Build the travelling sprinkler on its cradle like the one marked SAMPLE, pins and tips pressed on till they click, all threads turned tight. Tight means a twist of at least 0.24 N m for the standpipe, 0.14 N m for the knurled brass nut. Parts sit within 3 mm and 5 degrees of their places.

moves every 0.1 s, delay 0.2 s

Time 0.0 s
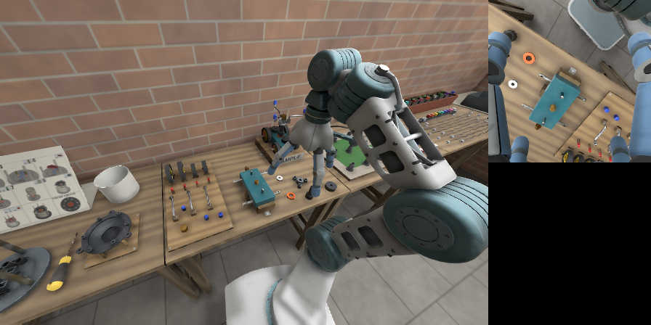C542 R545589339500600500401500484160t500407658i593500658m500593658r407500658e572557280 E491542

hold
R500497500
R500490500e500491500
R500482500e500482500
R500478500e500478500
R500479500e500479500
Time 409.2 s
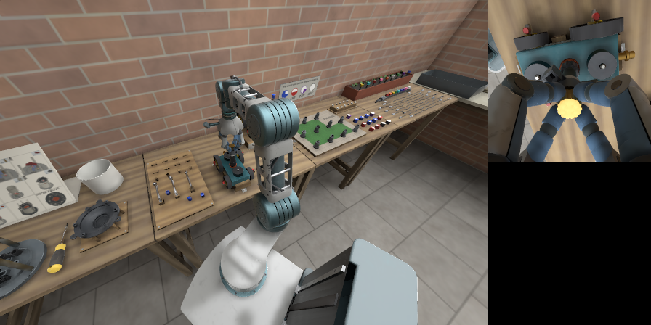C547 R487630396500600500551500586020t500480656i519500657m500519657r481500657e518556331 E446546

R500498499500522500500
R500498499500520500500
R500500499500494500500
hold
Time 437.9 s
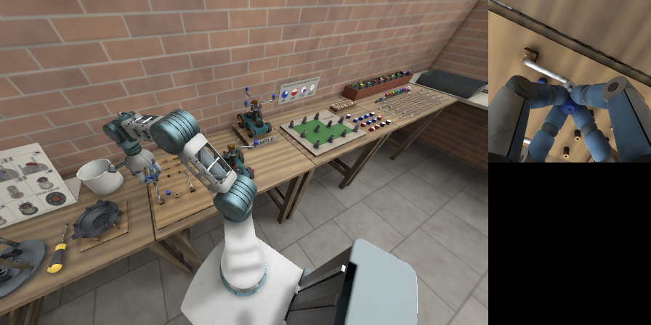C547 R394653366502600496486504599011t500485655i515500656m500515656r484500655e456569340 E446546

R500505500
R501505500499500501500
R501506500
R501506500
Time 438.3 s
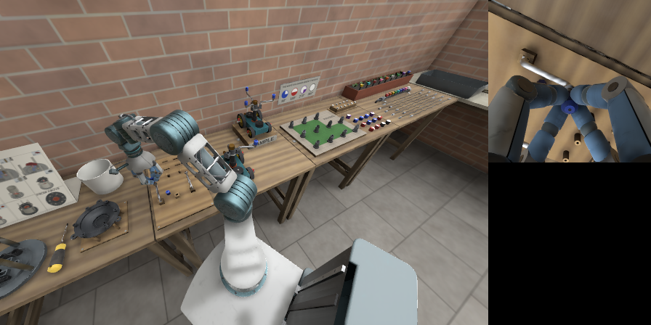C547 R394655366502600496486504599011t500485655i515500656m500515656r485500655e456570340 E446546

R500505500
R500505500
R500504500
R500503500
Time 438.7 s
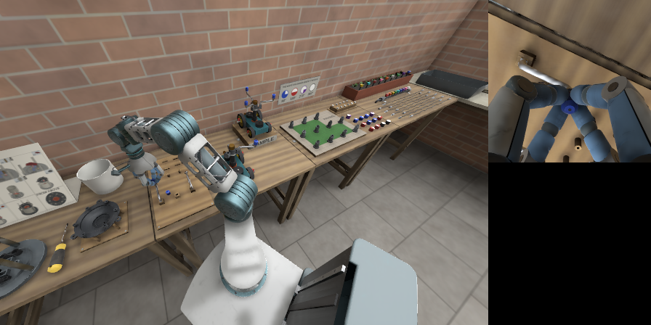C547 R394658366501600495486505599011t500485655i515500656m500515656r485500655e456570341 E446546

hold
hold
R500505499
R500507499
R500510499
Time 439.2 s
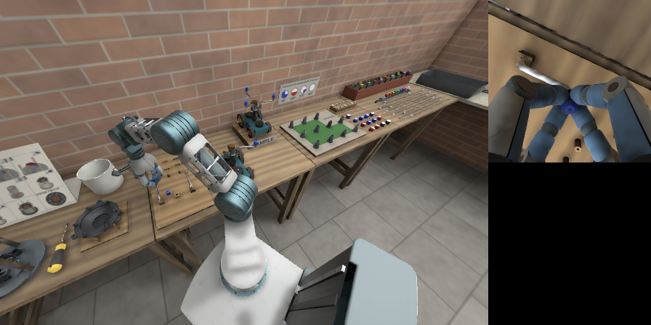C547 R394658366501600495486505599011t500485655i515500656m500515656r485500655e456570341 E446546

R500512499
R501513499
R501511499
Rt500530478i456500460r543500461
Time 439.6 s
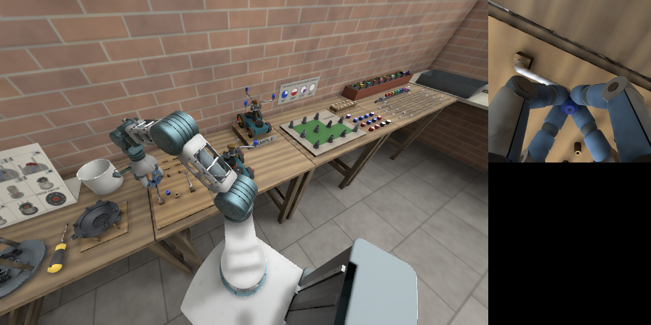C547 R394660366501600495486505599011t500485655i515500656m500515656r485500655e455571341 E446546

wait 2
R501504500
R500497500
R500484501500499499500
R502471502500497500500
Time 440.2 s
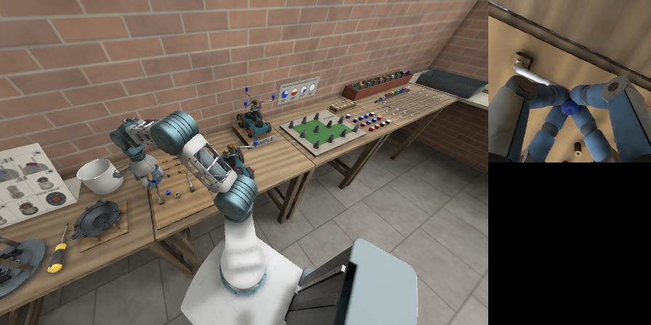C547 R394660366501600495486505599011t500485655i515500656m500515656r485500655e455571341 E446546

R511465502500490501500
R520467503500483501500
R527470503500478501500
R529473503500475500500
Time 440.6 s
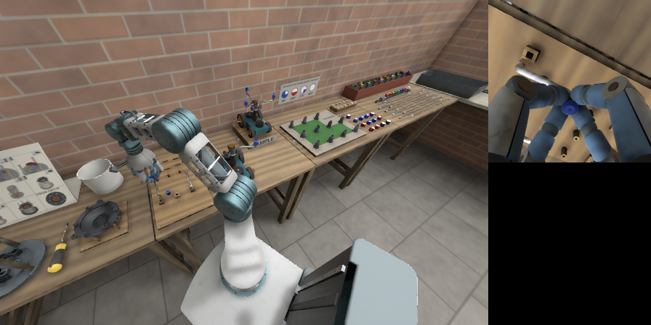C547 R396650366501600495480505598011t500485655i515500656m500515656r485500655e459567340 E446546

R530475503500474500500
R530476504500474501500e529492497
R531477504500474501500e530494497
R531478504500474501500
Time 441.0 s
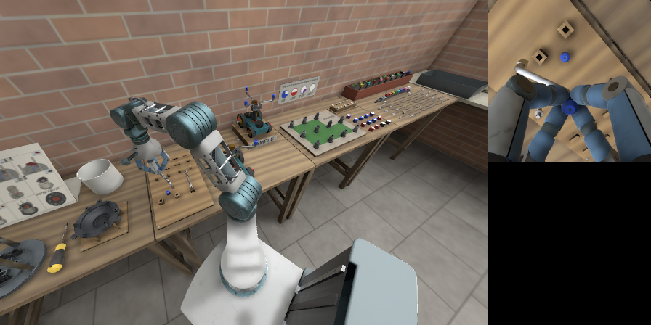C547 R408638368501600496447504585011t500485655i515500656m500515656r485500655e471562337 E446546

R530479503500474500500
R531480503501474500500
R532480503501474500500
R533480503500474500500
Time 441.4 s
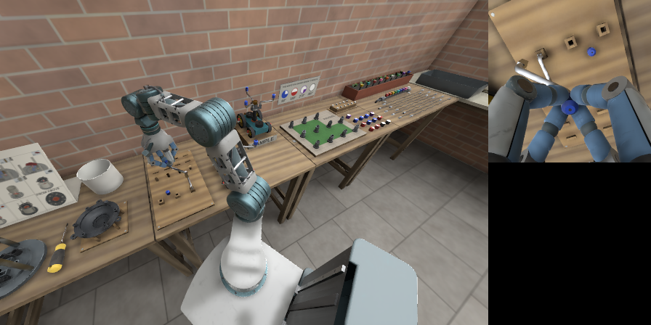C547 R421629369500600497419502558011t500485655i515500656m500515656r485500655e483559336 E446546

R532481503500474500500
R533482503500474500500
R535483502500475500500
R536484503500475500500
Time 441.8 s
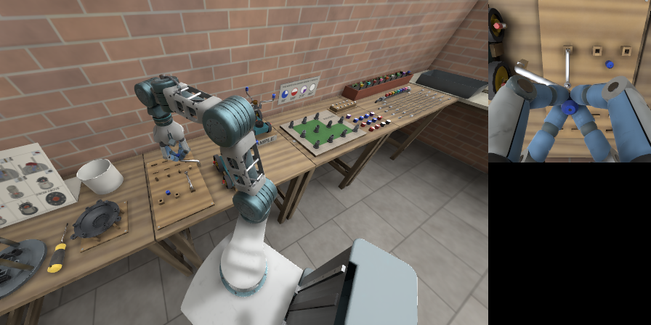C547 R435620371500600498403501523011t500485655i515500656m500515656r485500655e495556332 E446546

R537486502500475500500
R538488502501476500500
R539490502501476500500
R538492502501476500500
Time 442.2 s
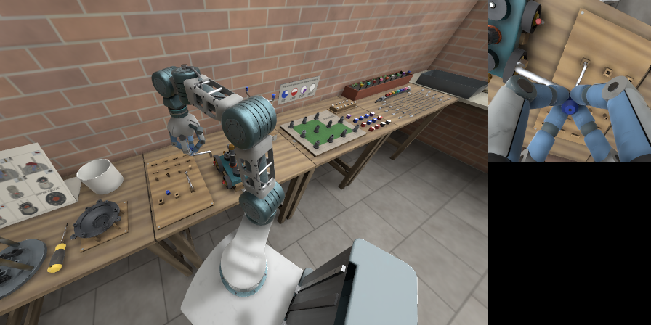C547 R450613372500600499401500485011t500485655i515500656m500515656r485500655e506554328 E446546

R535497501500478500500
R531503501500481500500e520503495
R521508501500487499500e515508501
R511510500500494499500e508511502
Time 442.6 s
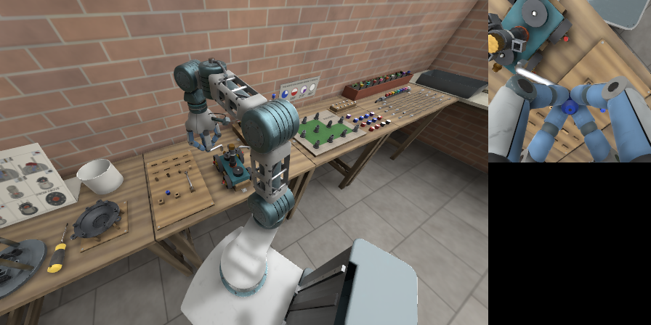C547 R466610373499600500412500452011t500485655i515500656m500515656r485500655e517554324 E446546

R502508499500498500500e503507501
hold
hold
hold
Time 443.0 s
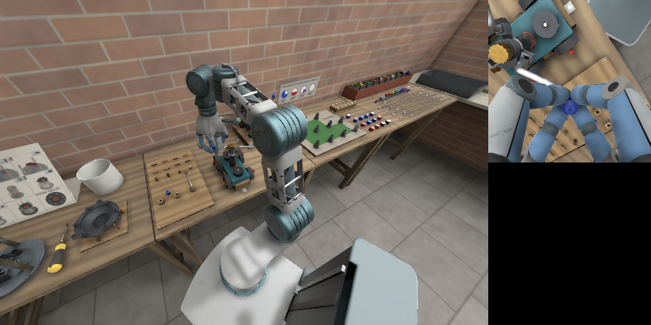C547 R472613373500600500419500441011t500485655i515500656m500515656r485500655e521557324 E446546

hold
hold
hold
R502502500
R503504501
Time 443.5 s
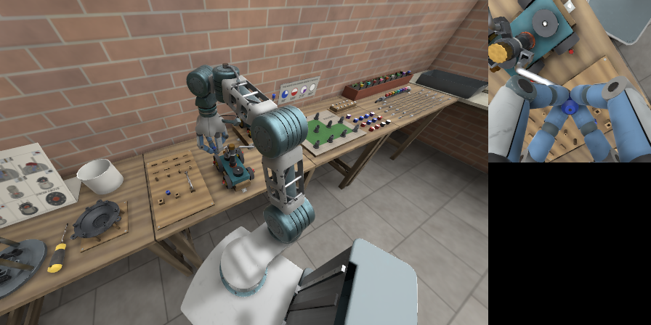C547 R472613373500600500419500442011t500485655i515500656m500515656r485500655e521557324 E446546

R503504500
R501505500
R500505500
R500505500
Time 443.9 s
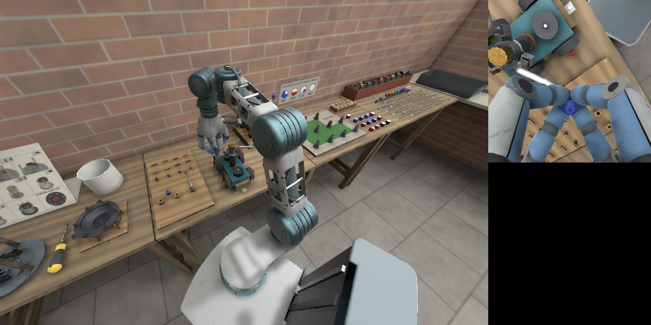C547 R473615373500600500419500442011t500485655i515500656m500515656r485500655e521559324 E446546

R500505500
R500506500
R501506500
R500505500
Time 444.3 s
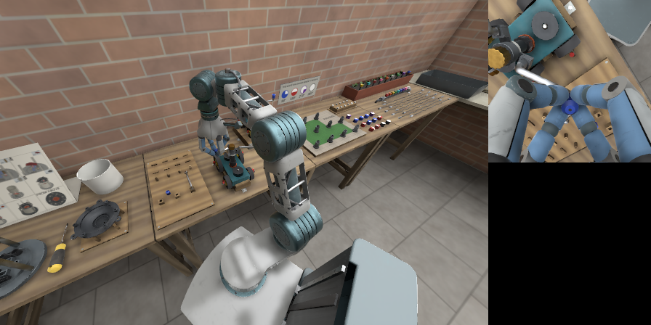C547 R473617373500600500419500442011t500485655i515500656m500515656r485500655e521561324 E446546

R500505500
R500505500
hold
R501501500
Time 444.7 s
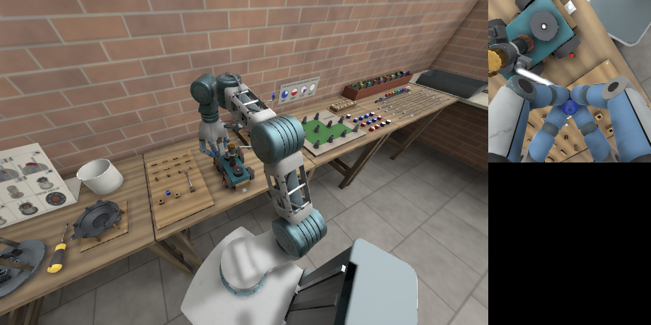C547 R473619373500600500419500442011t500485655i515500656m500515656r485500655e521563324 E446546

hold
hold
hold
R499501501
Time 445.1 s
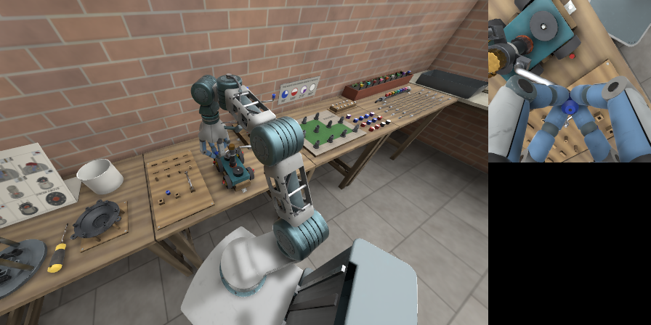C547 R473620373500600500419500441011t500485655i515500656m500515656r485500655e521564324 E446546

R497501501
R497501501i455500459m500455458
R498502501
hold
hold
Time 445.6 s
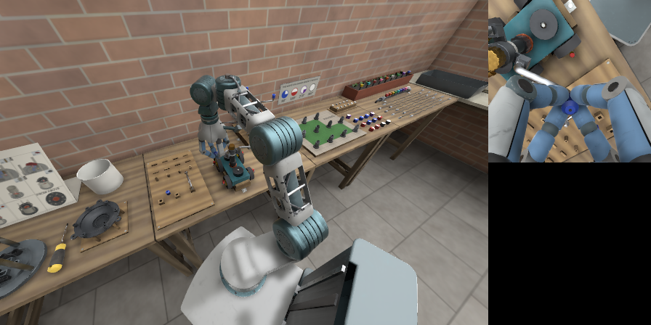C547 R472620373500600500419500442011t500485655i515500656m500515656r485500655e520564325 E446546

hold
Rt500516491i474500483m500473483r525500484
Rt500501500i501500500m500499500r501500500
Rt500498500i502500500m500502500r498500500
Rt500496500i504500500m500504499r496500500
R500501501t500492500i508500500m500508499r492500500
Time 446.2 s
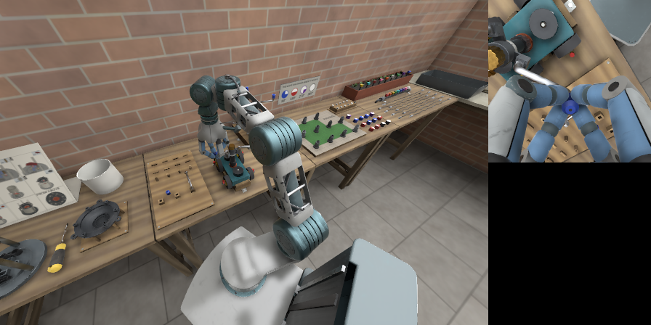C547 R472621373500600500419500442013t500485655i516500656m500516657r484500655e520565325 E446546

Rt500490502i510500501m500510500r490500501
Ri507500501m500508501r493500502
Rm500504501
R500496500r498500501
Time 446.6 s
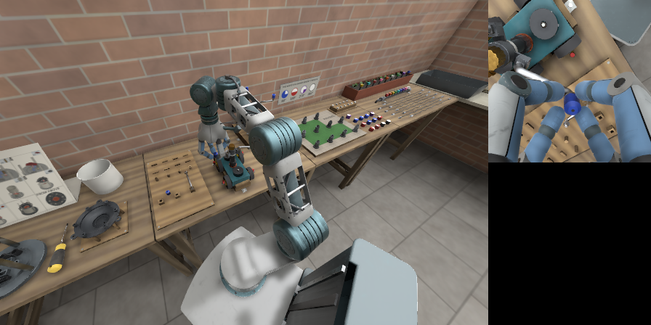C547 R472621373500600500419500442028t500477656i524500656m500524656r477500656e520565325 E446546

R500490500
R498484500500501500500
R494479500500503500500
R488478499500506500500
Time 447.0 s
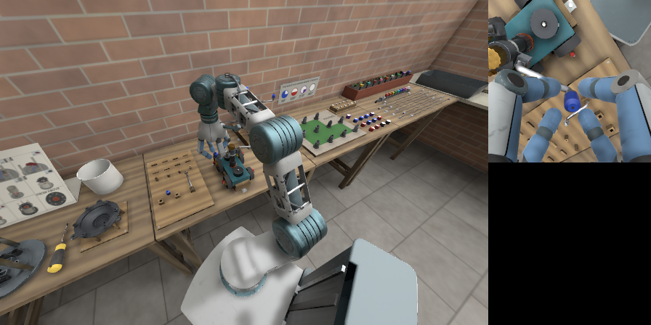C547 R472619373500600500419500442036t500473657i527500657m500528657r473500657e520563325 E446546

R476486496500513499500
R466496495500520499500
R462506494500524500500e479502504
R463515494500524500500e478505504
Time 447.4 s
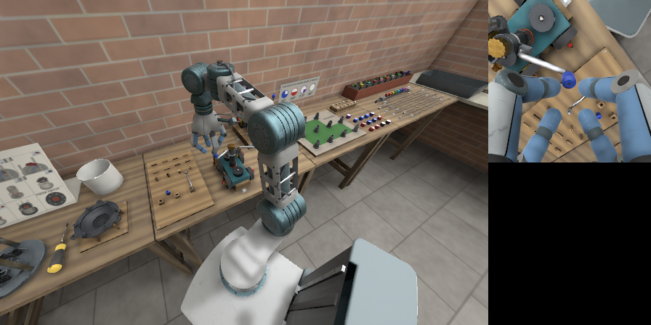C547 R467611373500600500413500451036t500473657i527500657m500528657r473500657e518555324 E446546

R465519493500524500500e478507505
R465521495501524500500e478508507
R466523494500523500500
R466524494500523500500
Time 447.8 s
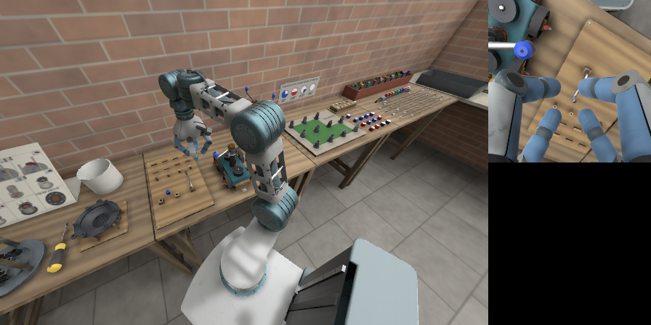C547 R451616370500600500401500484036t500473657i527500657m500528657r473500657e509557327 E446546

R466525494500523501500
R467525494501524501500
R468526494501524501500
R468526494500523500500
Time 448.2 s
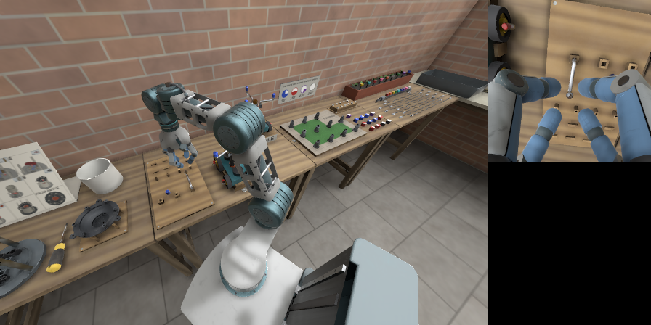C547 R437626368500600500402500519036t500473657i527500657m500528657r473500657e498559330 E446546

R468527494500522500500
R468528495500522501500
R469529494500522501500
R471530495500522501500
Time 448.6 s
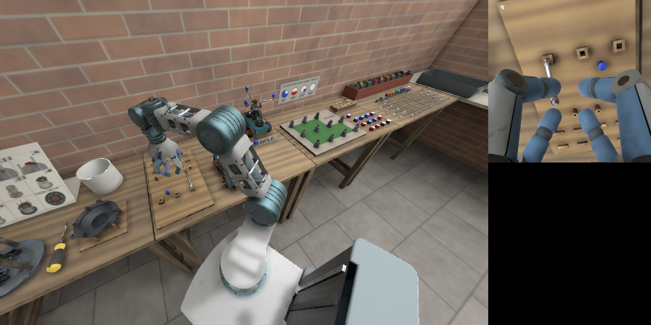C547 R423637365501600500414501552036t500473657i527500657m500528657r473500657e487563333 E446546

R475531496500519501500
R479530496500515501500
R487524497500509501500
R494516499500505500500
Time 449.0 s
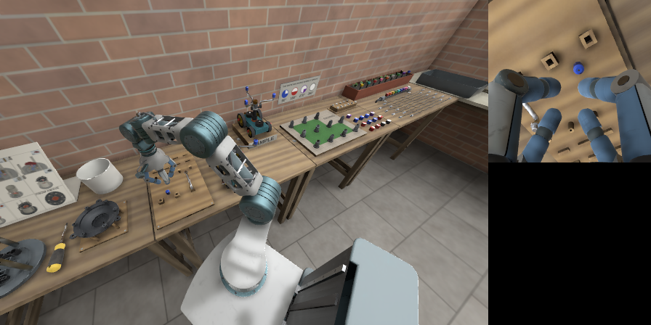C547 R411650363500600500434500575036t500473657i527500657m500528657r473500657e475569336 E446546

R499507500
hold
hold
hold
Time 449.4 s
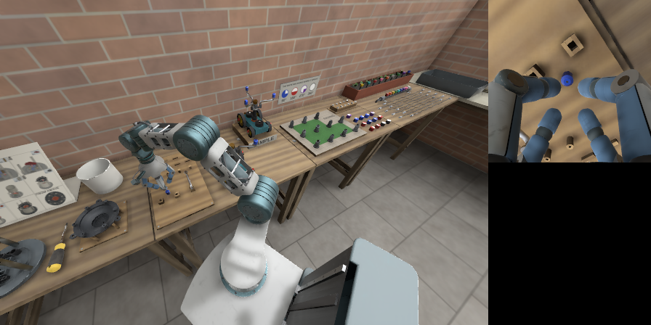C547 R407658362500600500442501581036t500473657i527500657m500528657r473500657e471572337 E446546

R501503500500501500500
R501508499500504500500
R502515498500508500500
R502522497501509501500
R501525498501507501500
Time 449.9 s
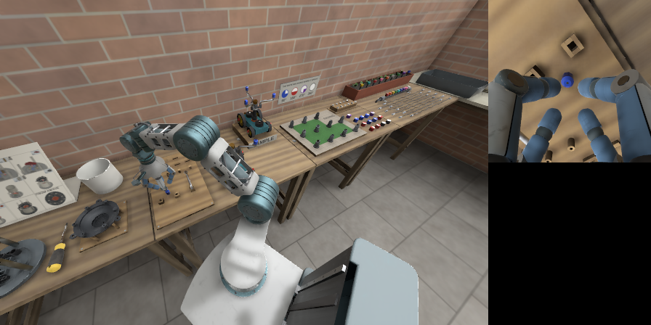C547 R407659362500600500444500583036t500473657i527500657m500528657r473500657e471572337 E446546

R501525499500503500500
R500520500
R500513500
hold
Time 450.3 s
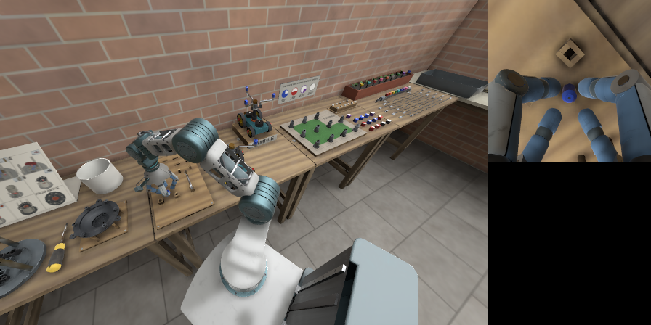C547 R408669361500600500452500588036t500473657i527500657m500528657r473500657e469575337 E446546

R500501500
hold
hold
R500500500t500511500i489500500m500488500r512500500
hold
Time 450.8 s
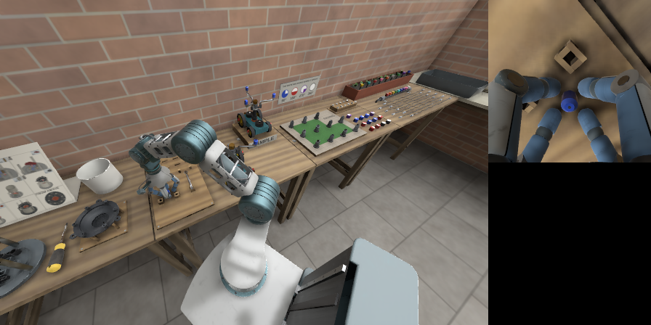C547 R408673361500600500452500588036t500473657i527500657m500528657r473500657e468576337 E446546

Rt500506500i495500500m500494500r506500500
Rt500509496i485500493m500485493r515500493
Rt500518489i471500482m500471482r529500482
Rt500525484i462500473m500462473r538500472
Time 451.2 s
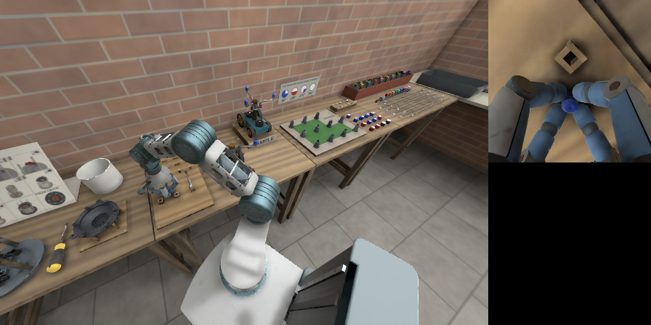C547 R408673361500600500452500588018t500482657i519500657m500519658r482500658e468576337 E446546

Rt500527482i460500469m500460469r540500468
Rt500527481i459500466m500459466r541500465
Rt500527481r542500465
hold
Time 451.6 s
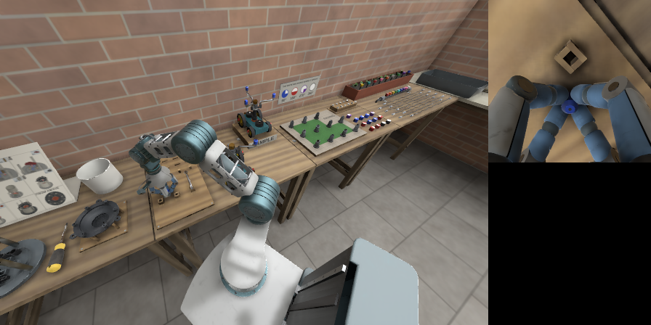C547 R408673361500600500452500588012t500485655i515500656m500516656r485500656e468576337 E446546

Rt500528481i458500464m500458464r543500464
Rt500528480i457500463m500457463r543500462
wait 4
R500494500
R501486500500501500500
R504475504500503500500
R509467509499504500500
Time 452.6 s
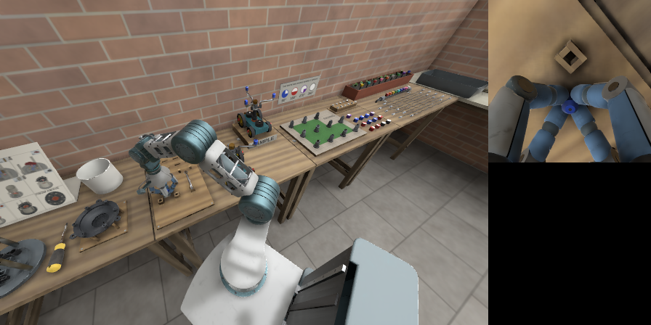C547 R408672361500600500452500588011t500485655i515500656m500516656r485500656e468575337 E446546

R516464518499508499500
R522466526498512498500
R525470531498513498500
R527476532498514499500
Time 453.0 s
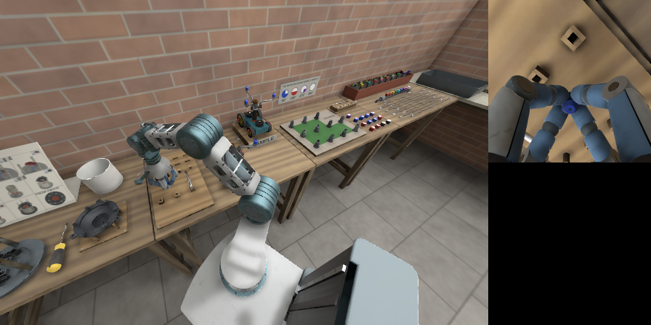C547 R411659365500600500459500591011t500485655i515500656m500516656r485500656e474570338 E446546

R527486531498514499500
R524495528499512498500e511505511
R516504519499508498500e505506509
R508508509499504499500
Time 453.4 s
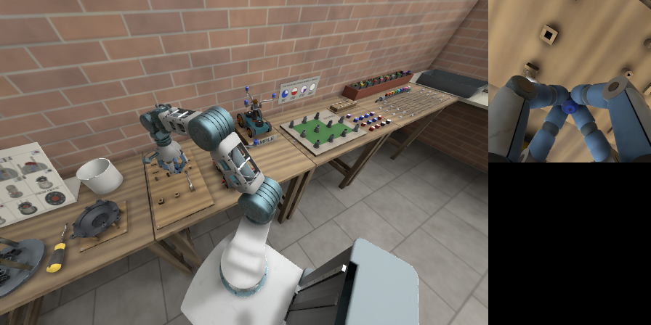C547 R422649378501600496478504597011t500485655i515500656m500516656r485500656e481568343 E446546

R503507503500502500500
hold
hold
hold
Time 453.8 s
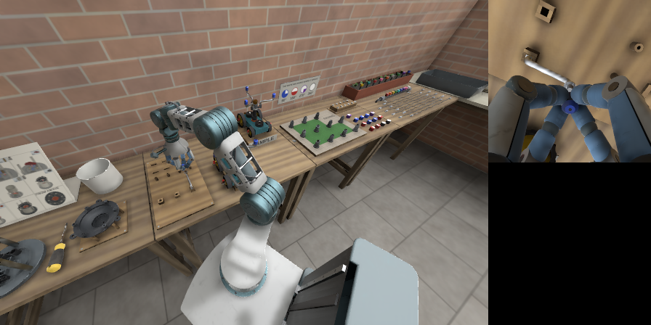C547 R427651384502600495486505599011t500485655i515500656m500516656r485500656e482570345 E446546

hold
R500502500
R500504500
R500506500
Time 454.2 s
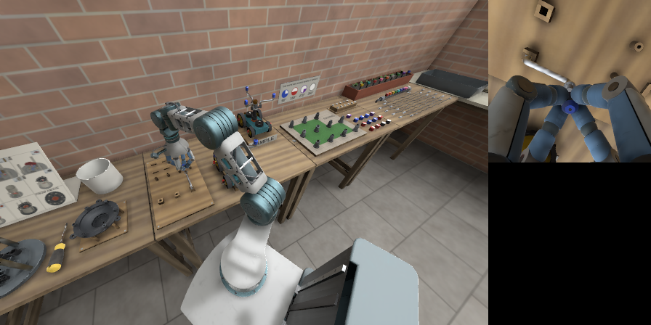C547 R427651384502600495486505599011t500485655i515500656m500516656r485500656e482569345 E446546

R501506499
R501506499t500528481i457500462m500457462
R500505500
R500506500
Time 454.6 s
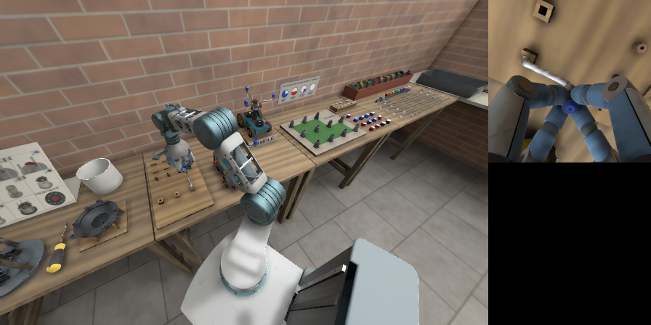C547 R427654383502600495486505599011t500485655i515500656m500516656r485500656e482570345 E446546

R500506500500500501500
R501505500
R501505500
R500504499
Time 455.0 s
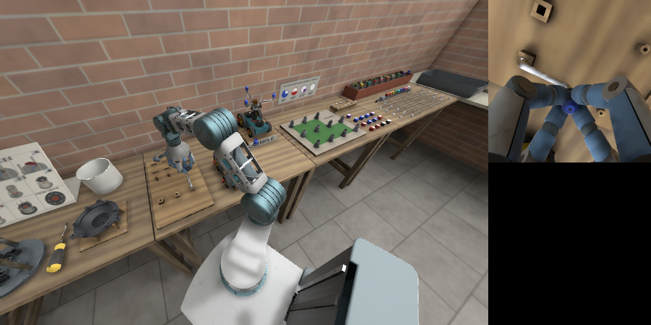C547 R427656384501600495486505599011t500485655i515500656m500516656r485500656e482570345 E446546

R500503499
hold
hold
R500504499
R500507499
